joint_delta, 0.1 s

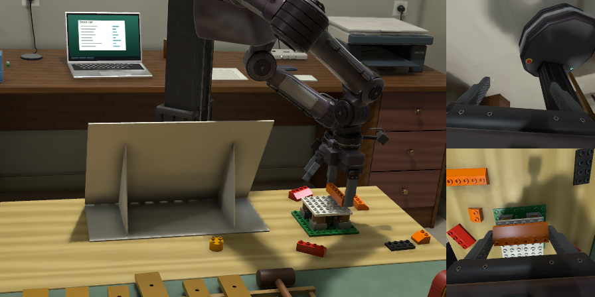R joints 78 42 -117 103 -58 -16 -67, 387 -184 822, -1 -1 -100, 59 -81 0, 95. L joints -12 -2 29 73 8 -91 -27, 185 349 643, -46 -19 -87, 21 -97 10, 110. Torso joints 812. Base. Camera 642 -1711 1472, -33 88 -34, 93 37 6

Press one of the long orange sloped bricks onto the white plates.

R497499499499504495500490 B500500500
